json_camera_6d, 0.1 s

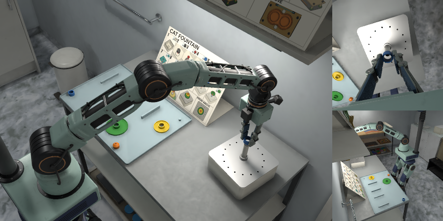R 298 99 1279, 1 70 72, 56 59 -58, 28. Base. Camera 1205, -1 -69 -72
{"arm": {"position": [0.298, 0.099, 1.279], "rotation": [0.826, -0.411, 0.386, 0.564, 0.589, -0.579], "gripper": 0.028}, "base": [0.000, 0.000, 0.000]}

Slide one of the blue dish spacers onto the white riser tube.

{"arm": {"position": [0.298, 0.102, 1.282], "rotation": [0.826, -0.411, 0.385, 0.564, 0.590, -0.578], "gripper": 0.018}, "base": [0.000, 0.000, 0.000]}
